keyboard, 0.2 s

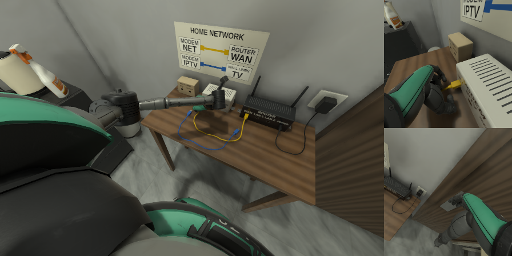R 535 3 107, 0 100 0, 48 0 88, 96, tips 15 -12 123, 21 106 124, 4 106 125, -13 107 122, -28 104 102. L 44 495 516, 22 89 40, 87 0 -48, 24, tips 17 -20 107, 17 -74 107, 6 -44 74, -10 -40 66, -21 -39 60. Base. Head 29 48. Camera 521, -4 80 60, 100 4 0

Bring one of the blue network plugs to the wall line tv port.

L> a2 r5 s2
